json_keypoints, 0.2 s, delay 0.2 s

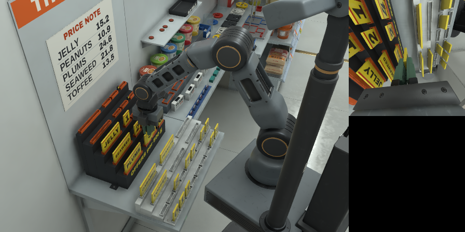R 474 155 1012, 1 1 -100, -95 -32 -1, 5. Base. Camera -229 786 1897, 51 -56 -66, -74 -67 0
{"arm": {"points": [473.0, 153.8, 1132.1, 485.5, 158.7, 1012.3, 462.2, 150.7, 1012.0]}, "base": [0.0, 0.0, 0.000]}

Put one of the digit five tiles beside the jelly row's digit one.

{"arm": {"points": [557.4, 112.3, 1152.8, 568.3, 116.2, 1033.0, 549.4, 109.8, 1032.7]}}
